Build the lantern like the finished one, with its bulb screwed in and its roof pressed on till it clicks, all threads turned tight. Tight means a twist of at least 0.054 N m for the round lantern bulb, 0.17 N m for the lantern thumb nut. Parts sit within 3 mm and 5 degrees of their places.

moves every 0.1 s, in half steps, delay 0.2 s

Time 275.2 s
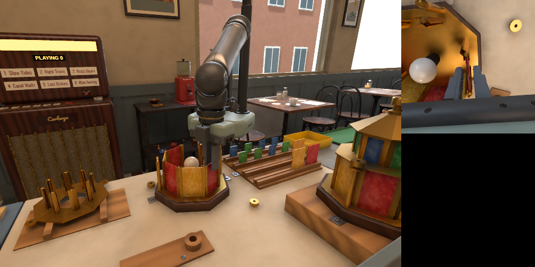C518 R504562379500600500575500434015e530467457

R509458503500502500500
R522452510
R542462519500504500500
R568486531500508500500
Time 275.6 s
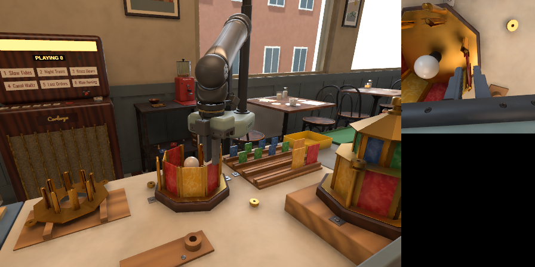C518 R505557379500600500575500433015e531465459

R584504539500512500500
R590510541500514500500
R591510541500514500500
R593510542500514500500e553492540
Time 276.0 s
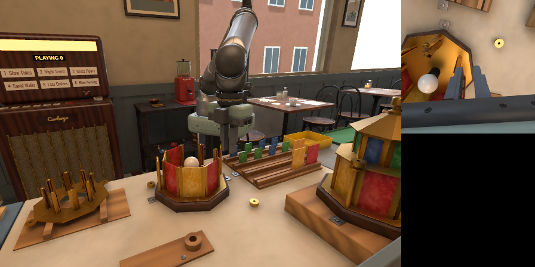C518 R518552385500600500571500429015e538459466

R593512544500516500500
R591512541500516500500
R591510541502516501500
R593510542502516501500
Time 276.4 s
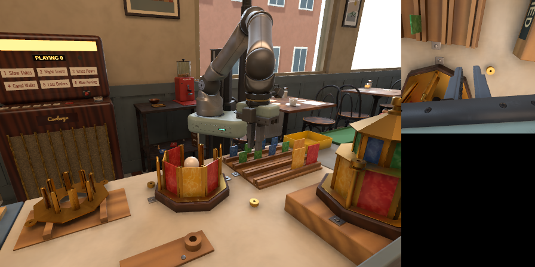C518 R539555394500600499562499422015e550457476

R593512542500516500500
R591510541500514500500
R588510540500512500500e542508536
R582510538500510500500e538510535
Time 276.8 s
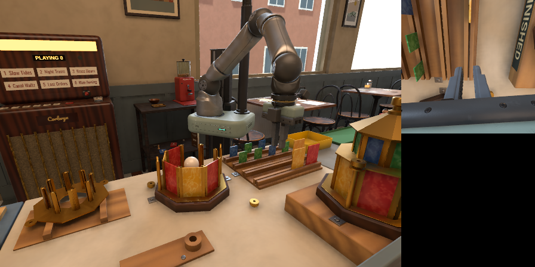C518 R559557404500600500552500414015e559457484

R563514531501508498500e528510523
R540522519
R519530507500502500500
R508534503
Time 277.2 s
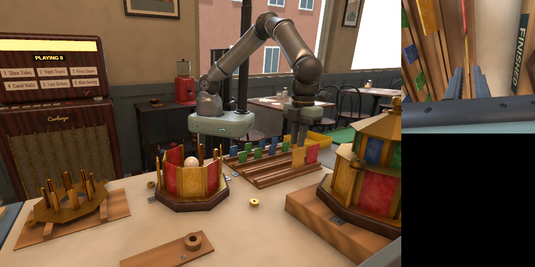C518 R577560412500600500545500411015e567459491

R502528501
hold
hold
hold
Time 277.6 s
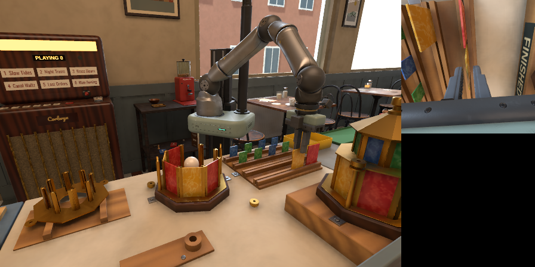C518 R579566413500600500544500410015e569462490

R500500500500500500484
hold
hold
hold
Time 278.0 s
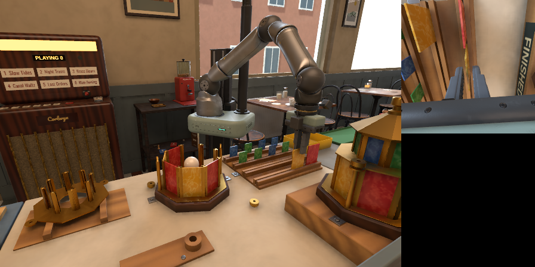C518 R579566413500600500544500410002e569462490

R500490500
R500470500
R494444500
R485418499
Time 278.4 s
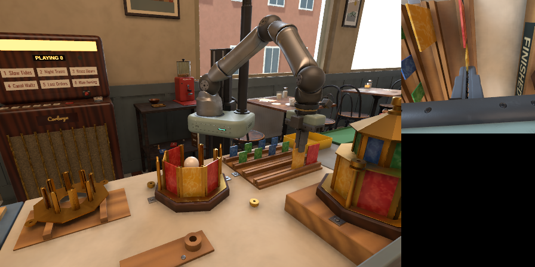C518 R579565413500600500544500410001e569461490

R466412500500502500500
R437422499500506500500
R414444497500510500500e462464510
R399464498502512501500e463472504
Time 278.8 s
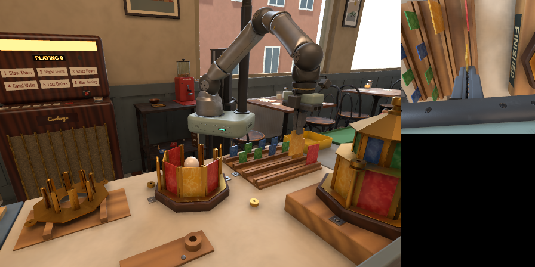C518 R574548413500600499543500410001e564454495

R396478499502512501500e462476499
R393482497500514500500e462478495
R395482496500516500500e462480493
R393482497500516500500e463484491
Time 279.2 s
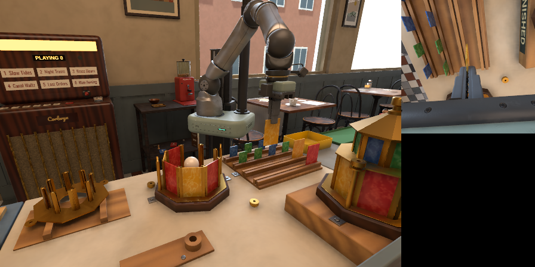C518 R551540412500600500534500406001e555446496

R393482497500516500500
R394480498499516502500
R394482498499514502500
R394482498500514500500
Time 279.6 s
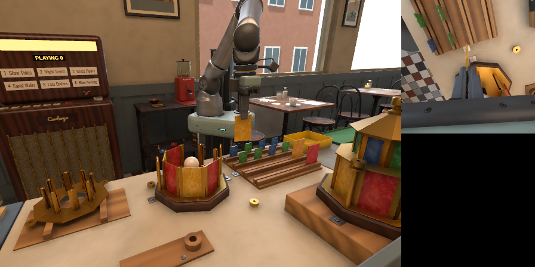C518 R528536412501600500522500403001e546443494

R393480496500514500500
R393480496500512500500e471504475
R404490500502510501500e474508472
R423504500502508501500e476508472
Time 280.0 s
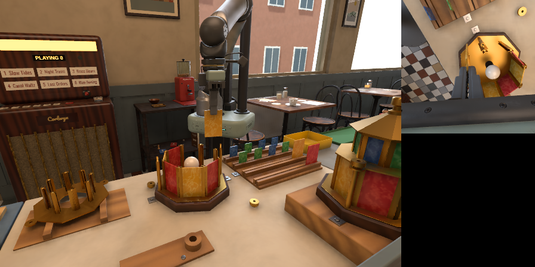C518 R504532411500600500512500401001e538441490

R446518497499506502500
R471532498
R492530499
R498514499
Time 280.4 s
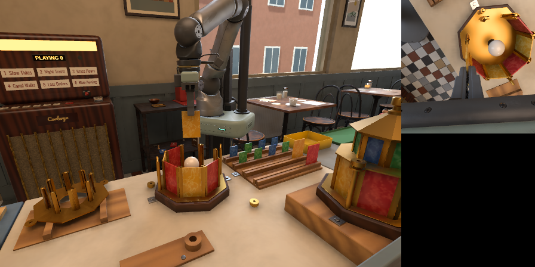C518 R489534411500600500506500400001e533443484

hold
hold
hold
R504508501
R504516501
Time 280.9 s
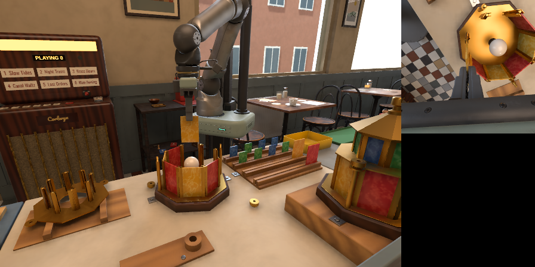C518 R488537411500600500506500400001e532444482

R502524501
R500530500
R500550500
R500570500
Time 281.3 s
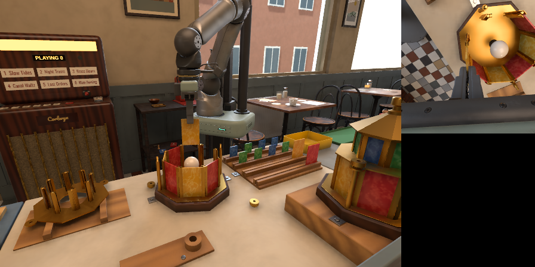C518 R489540411500600500506500400001e533445481

R500576500e506530466
R500568500e505528468
R500550500e502520477
R499530502e499512485
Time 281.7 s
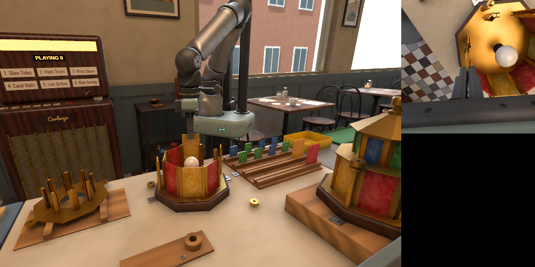C518 R489554411500600500506500400001e533449475

R500512500
R500502500
R500500500
hold
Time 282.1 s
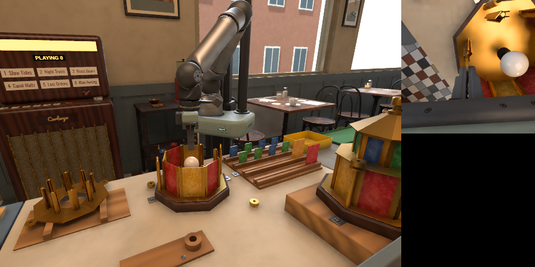C518 R489562411500600500506500400001e534452471

R500500500500500500514
hold
hold
hold
R500496500
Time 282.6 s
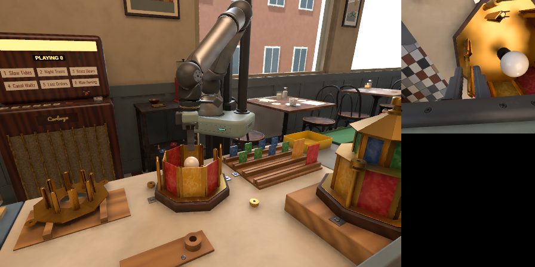C518 R489562411500600500506500400015e534452471

R500480500
R504462501
R519454505
R542456509500498500500
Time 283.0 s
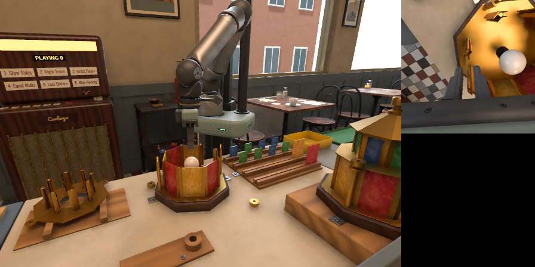C518 R489559411500600500506500400015e534452472

R569476516500494500500
R591498520500490500500
R602508524500488500500
R606510525501488498500e543494541
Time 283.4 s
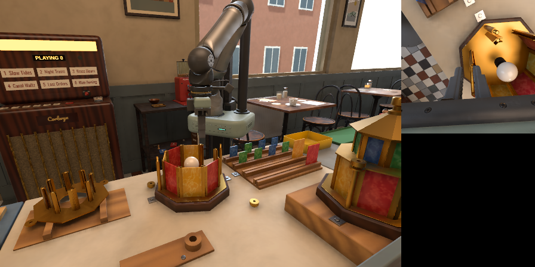C518 R500551414500600499510499400015e537446481

R606510525501488498500e541498538
R606512523502488501500
R604510525500486500500
R604510525500486500500
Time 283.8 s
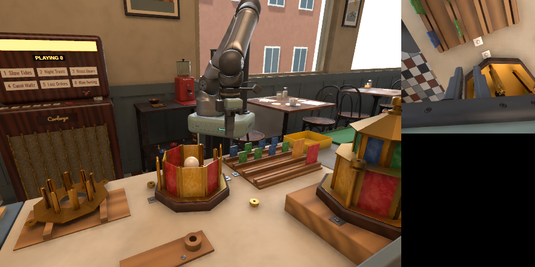C518 R524554419500600500519500402015e546445490

R606508525500486500500
R606510523500486500500
R604510525501486498500
R604510525501486498500
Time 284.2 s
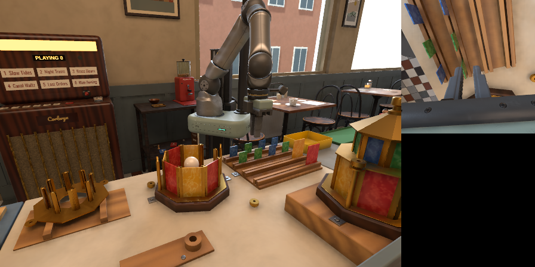C518 R547556425500600500529500404015e553445498

R606508523500488500500e542516526
R604508523500490500500e544520526
R600510523500490500500
R588510521501492498500
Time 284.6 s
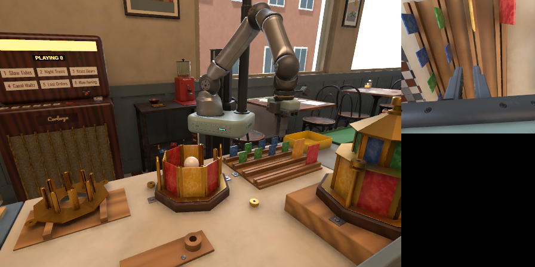C518 R570558430500600500539500408015e561447503

R565516515501494498500
R537524509
R516532504500498500500
R504534499
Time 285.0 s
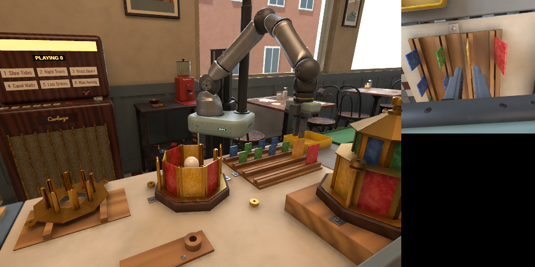C518 R587561434500600500544500410015e568451507

R500522500
hold
hold
hold
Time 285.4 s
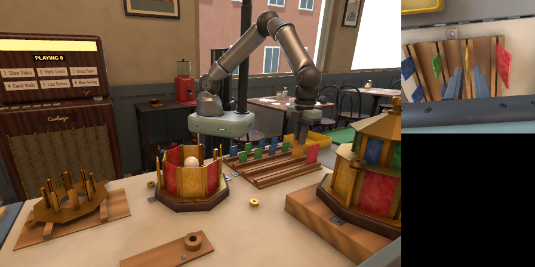C518 R589567435500600500544500410015e571454505

R500500500500500500484
hold
hold
hold
R498496499
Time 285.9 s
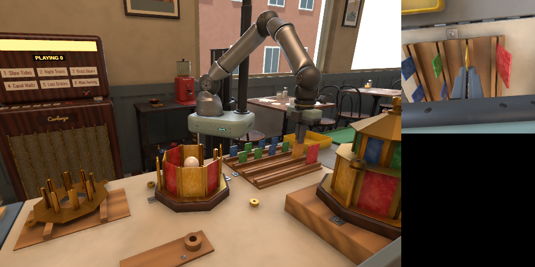C518 R589566435500600500544500410002e571454505

R498480499
R498458499
R494430498
R488410493e470466523
